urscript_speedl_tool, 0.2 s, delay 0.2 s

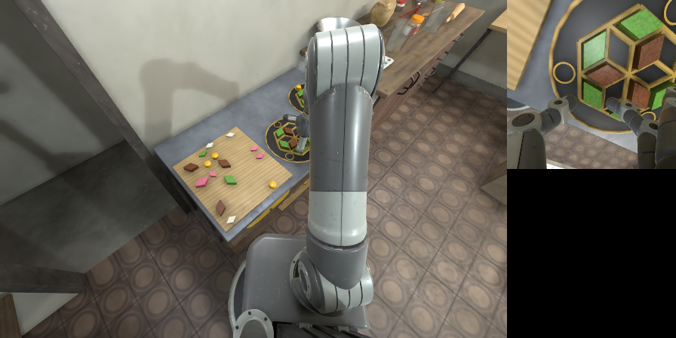R 220 717 596, 1 100 6, 33 -6 94, 44, tips 0 -35 176, 30 114 166, 0 33 179, -30 119 161. Camera 784, 0 84 54, 100 0 0

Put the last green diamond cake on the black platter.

speedl(in_tool([0.172, -0.174, -0.054, -0.03, 0.03, -0.24]), a=5)
rq_move(181)
set_thumb([0.000, 0.000, 0.000])
set_index([0.000, 0.007, -0.003])
set_middle([0.000, 0.000, 0.000])
set_ring([0.000, 0.000, 0.000])
